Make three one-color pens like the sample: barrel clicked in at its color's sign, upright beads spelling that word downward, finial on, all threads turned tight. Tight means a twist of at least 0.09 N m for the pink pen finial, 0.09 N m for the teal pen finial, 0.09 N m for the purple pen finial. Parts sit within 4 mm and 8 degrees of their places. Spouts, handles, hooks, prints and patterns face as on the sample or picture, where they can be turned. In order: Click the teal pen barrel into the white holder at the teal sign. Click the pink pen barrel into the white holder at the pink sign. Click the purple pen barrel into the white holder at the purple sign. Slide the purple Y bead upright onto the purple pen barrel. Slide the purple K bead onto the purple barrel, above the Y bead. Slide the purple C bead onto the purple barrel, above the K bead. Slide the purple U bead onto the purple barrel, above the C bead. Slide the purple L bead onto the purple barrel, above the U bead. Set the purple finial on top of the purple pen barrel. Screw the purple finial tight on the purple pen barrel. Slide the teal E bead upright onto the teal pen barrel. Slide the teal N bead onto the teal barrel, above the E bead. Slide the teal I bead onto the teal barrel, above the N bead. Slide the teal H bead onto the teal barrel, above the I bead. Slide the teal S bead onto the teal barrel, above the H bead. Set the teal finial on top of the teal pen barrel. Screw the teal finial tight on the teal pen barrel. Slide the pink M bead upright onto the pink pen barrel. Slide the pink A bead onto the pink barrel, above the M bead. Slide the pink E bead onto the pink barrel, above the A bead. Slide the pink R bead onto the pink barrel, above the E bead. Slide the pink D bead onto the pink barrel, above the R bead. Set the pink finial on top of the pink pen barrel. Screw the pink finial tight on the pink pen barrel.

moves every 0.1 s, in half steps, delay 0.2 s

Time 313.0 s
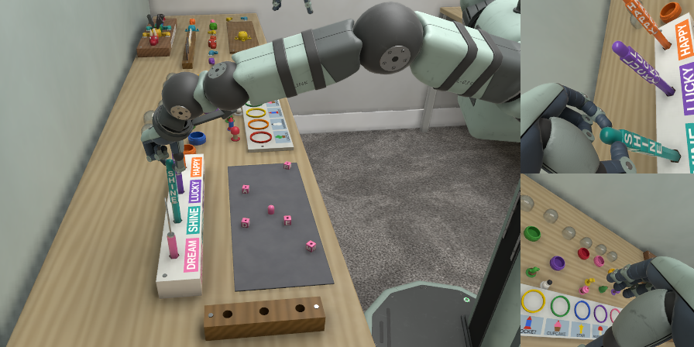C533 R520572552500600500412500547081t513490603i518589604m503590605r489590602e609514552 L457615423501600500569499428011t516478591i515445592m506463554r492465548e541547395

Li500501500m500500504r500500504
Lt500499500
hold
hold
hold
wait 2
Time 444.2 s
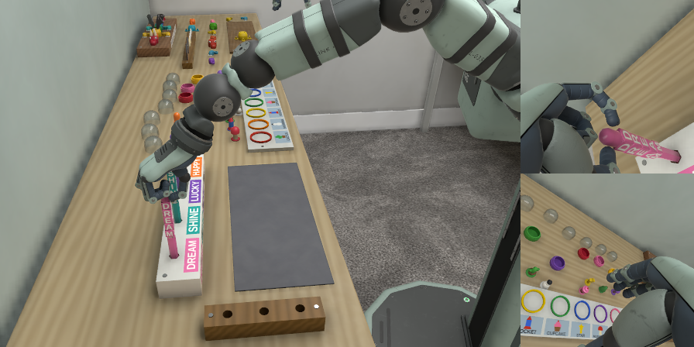C533 R520572552500600500412500547081t513490603i518589604m503590605r489590602e609514552 L459615398501600499596499528004t505473590i525450591m506463560r492465554e547534399

Lt507500499i494501499
Lt503497499i498505499
Lt501494498i500508498
Lt499493499i501508499
hold
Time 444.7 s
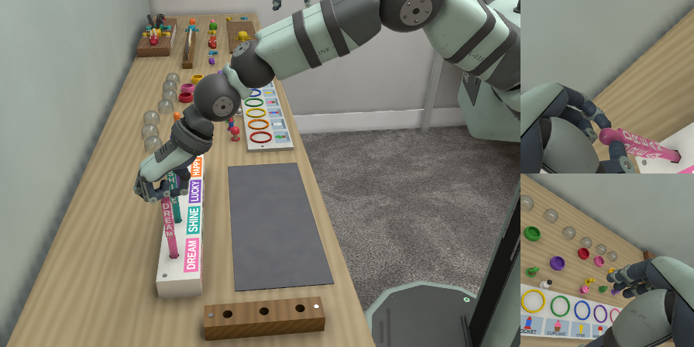C533 R520572552500600500412500547081t513490603i518589604m503590605r489590602e609514552 L459615398501600500596499528007t516475589i515447591m506463560r492465554e547534399

Lt498495499i501505498
Li502505497
Lt497494498i503506497
Lt497494498
Lt497493498i503507498
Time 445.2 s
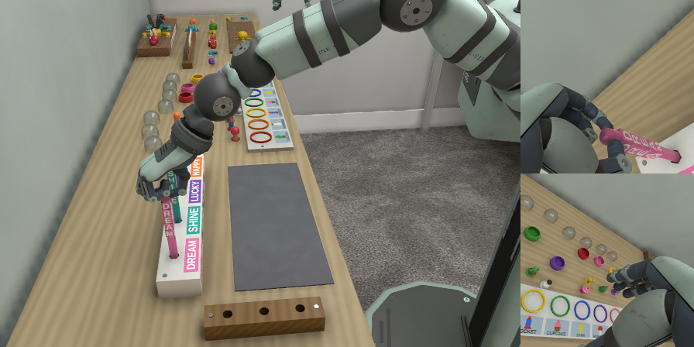C533 R520572552500600500412500547081t513490603i518589604m503590605r489590602e609514552 L459615398501600499596499528004t514473590i516450592m506463560r492465554e547534399

Lt498493498
Lt499493498
Lt498498500i502501500
Lt497501500i503499500
Lt496502500i503496500
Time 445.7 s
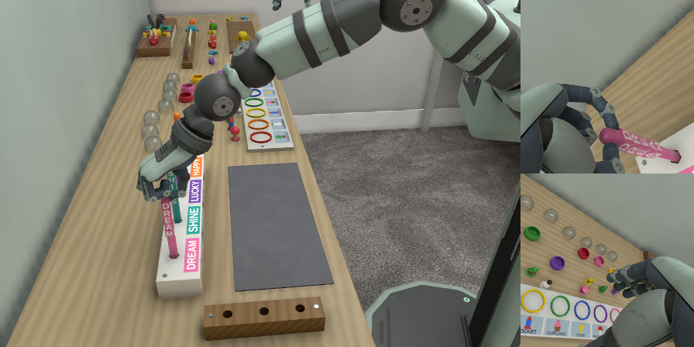C533 R520572552500600500412500547081t513490603i518589604m503590605r489590602e609514552 L459615398501600499596499528001t509471590i522453592m506463560r492465554e547534399

Lt498502499
Lt502503499i498495499
Lt507503500i493496500
Lt510503500i490497500
Li493499500
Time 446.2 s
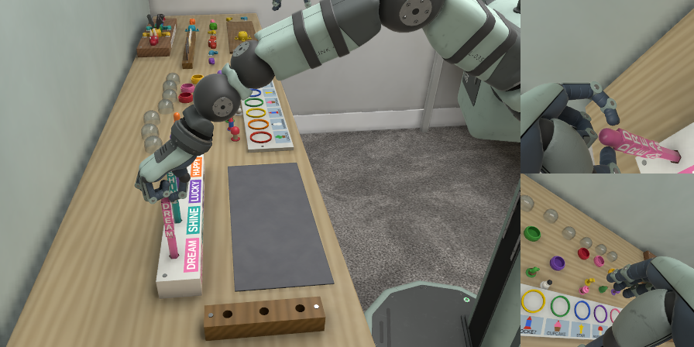C533 R520572552500600500412500547081t513490603i518589604m503590605r489590602e609514552 L459615398501600499596499528005t506473590i524449592m506463560r492465554e547534399

Lt505498499i497503499
Lt502495499i500507498
Lt501493498i501509498
Lt499494499
hold
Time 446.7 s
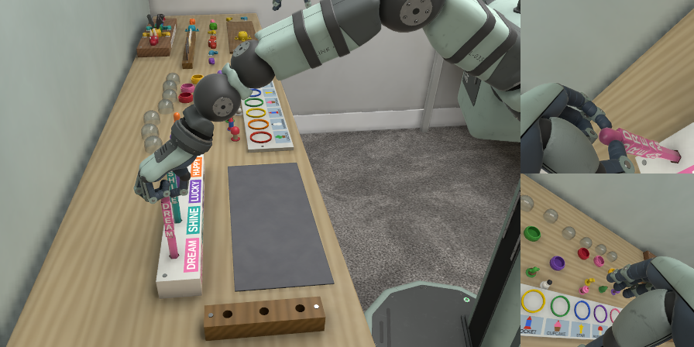C533 R520572552500600500412500547081t513490603i518589604m503590605r489590602e609514552 L459615398501600500596499528006t516474589i516449591m506463560r492465554e547534399

Lt498495499
Lt497494498i502505498
Lt497494498i503506498
Lt497493498
Lt497493498i502507498
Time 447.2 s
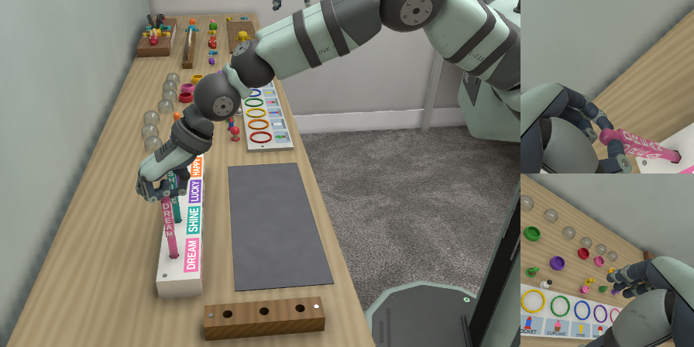C533 R520572552500600500412500547081t513490603i518589604m503590605r489590602e609514552 L459615398501600499596499528004t514473590i516450592m506463560r492465554e547534399

Lt498493498i501507497
Lt499493498
Lt498499499i503500499
Lt496502500i503497500
Li503496500
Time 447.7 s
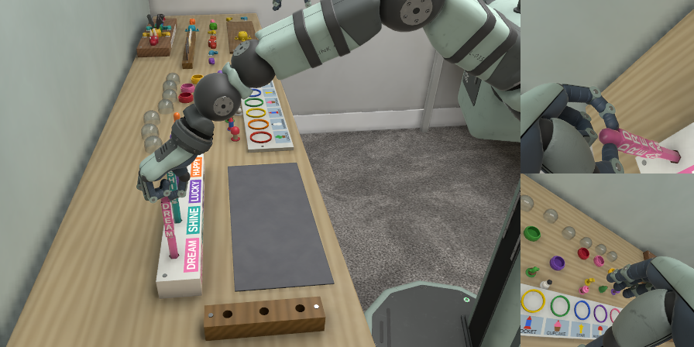C533 R520572552500600500412500547081t513490603i518589604m503590605r489590602e609514552 L459615398501600499596499528001t508471590i522453592m506463560r492465554e547534399

Lt500503500i500495500
Lt506503500i495495500
Lt510503500i491496500
Lt510502500i492498500
Lt506500499i495502499
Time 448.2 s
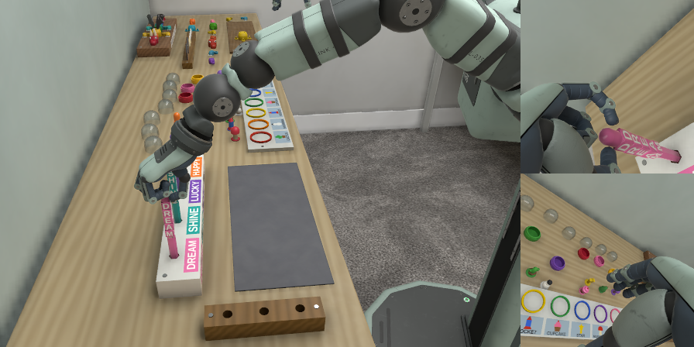C533 R520572552500600500412500547081t513490603i518589604m503590605r489590602e609514552 L459615398501600499596499528006t507474590i523448591m506463560r492465554e547534399

Lt503497499i499506499
Lt500493498i500508498
Li501507498
Lt499494499
Lt498495498
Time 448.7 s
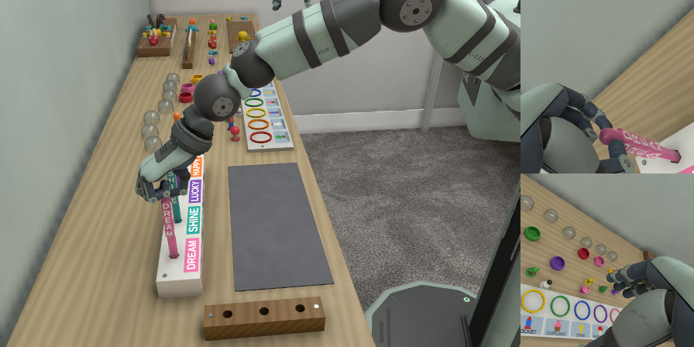C533 R520572552500600500412500547081t513490603i518589604m503590605r489590602e609514552 L459615398501600500596499528005t516474589i515450591m506463560r492465554e547534399

Lt497495498i502506498
Lt497494498i503506498
Lt497494498
Lt497493498i502507497
Li501507497
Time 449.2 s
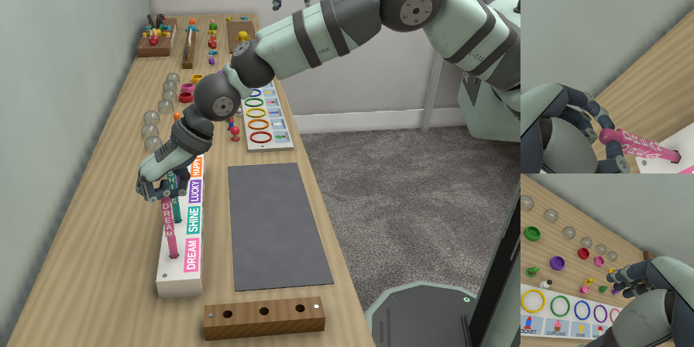C533 R520572552500600500412500547081t513490603i518589604m503590605r489590602e609514552 L459615398501600499596499528003t513473590i518450592m506463560r492465554e547534399

Lt499493498
Lt498498500i502501500
Lt496501500i503498500
Lt496502500i503497500
Lt499503500i502496500
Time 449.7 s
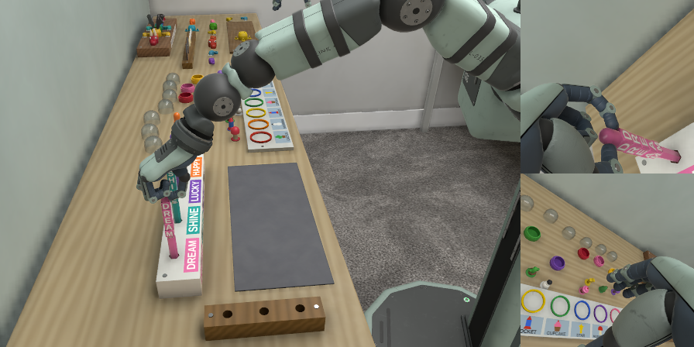C533 R520572552500600500412500547081t513490603i518589604m503590605r489590602e609514552 L459615398501600499596499528001t507471590i522453591m506463560r492465554e547534399

Lt504503500i497496500
Lt509503500i493496500
Lt510503500i491497500
Lt507501500i493500500
Lt504498499i497504499
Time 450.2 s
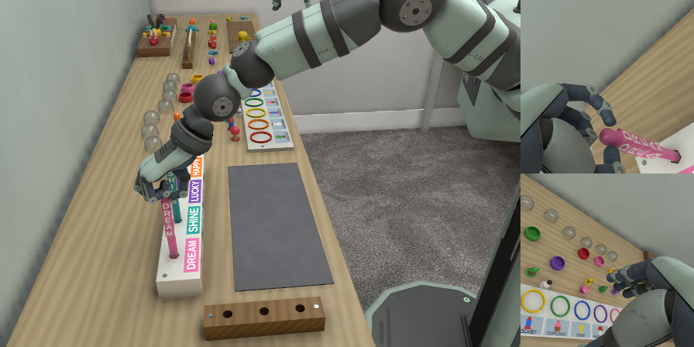C533 R520572552500600500412500547081t513490603i518589604m503590605r489590602e609514552 L459615398501600499596499528008t511475590i520447591m506463560r492465554e547534399

Lt501494498i500507498
Lt500492498i501508498
Lt499494499
Lt498495499
Li502506498
Lt497495498i503506497
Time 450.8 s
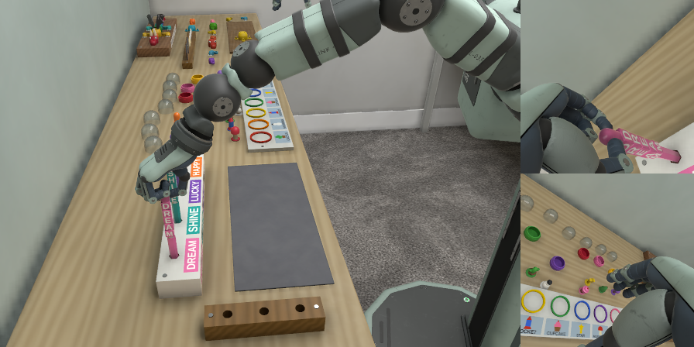C533 R520572552500600500412500547081t513490603i518589604m503590605r489590602e609514552 L459615398501600500596499528004t516473590i515450591m506463560r492465554e547534399

Lt497494498
Lt497493498i503506497
Lt498493498i502507498
Lt498493498
hold
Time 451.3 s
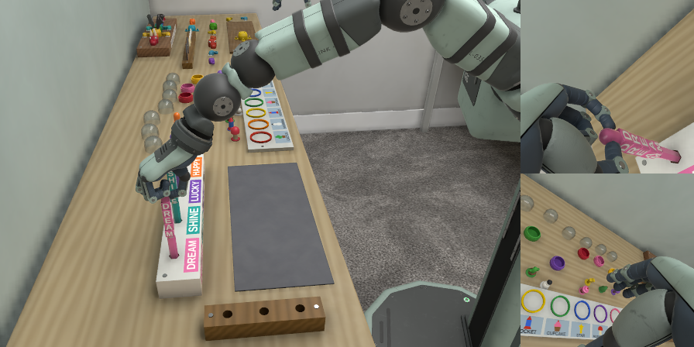C533 R520572552500600500412500547081t513490603i518589604m503590605r489590602e609514552 L459615398501600499596499528003t511472590i519451591m506463560r492465554e547534399

Lt500496499i500503498
Lt498500500i502499499
Lt496503500i503496500
Lt497503500
Lt502503499i499495500
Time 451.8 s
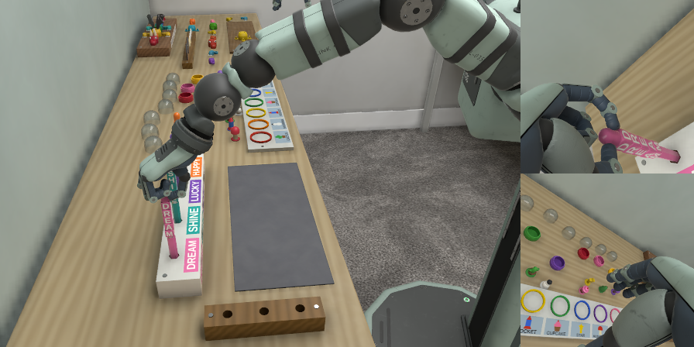C533 R520572552500600500412500547081t513490603i518589604m503590605r489590602e609514552 L459615398501600499596499528000t507471590i523453591m506463560r492465554e547534399

Lt507503500i494495500
Lt510503500i492496500
Lt499500500i501500500
Lt500501500i499499500m500500501
Lt502501500i496498500m500501503r500501502
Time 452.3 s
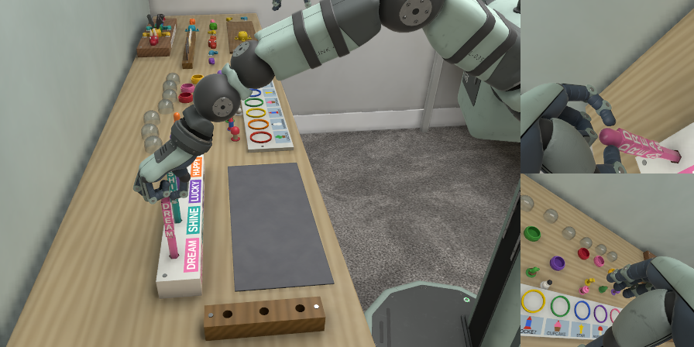C533 R520572552500600500412500547081t513490603i518589604m503590605r489590602e609514552 L459615398501600499596499528008t511475590i520446591m506463560r492465554e547534399

Lt505502501
L502498500500498500500
L504498500500494500500i498500500
L504498500500488500500i499500500
L504498500500478500500
